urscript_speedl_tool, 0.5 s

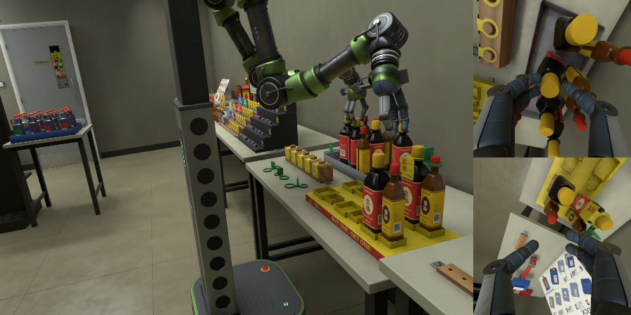R 359 197 766, 16 98 -12, 64 -1 77, 42, tips 0 -30 145, 12 29 147, -12 29 146. L 497 302 1420, 0 100 0, 88 0 48, 33, tips 0 26 145, 12 -24 147, -12 -24 147. Base. Camera 536, -3 29 96, 99 10 0

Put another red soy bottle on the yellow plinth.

speedl(in_tool([0.000, 0.000, 0.000, 0.00, 0.00, 0.00]), a=5) # right
rq_move(170) # right
set_thumb([0.000, 0.000, 0.000]) # right
set_index([0.000, 0.000, 0.000]) # right
set_middle([0.000, 0.000, 0.000]) # right
speedl(in_tool([0.000, 0.001, 0.001, 0.00, 0.00, 0.00]), a=5) # left
rq_move(235) # left
set_thumb([0.000, -0.013, 0.002]) # left
set_index([0.000, 0.014, 0.000]) # left
set_middle([0.000, 0.000, 0.000]) # left
set_base([0.000, 0.000, 0.000])
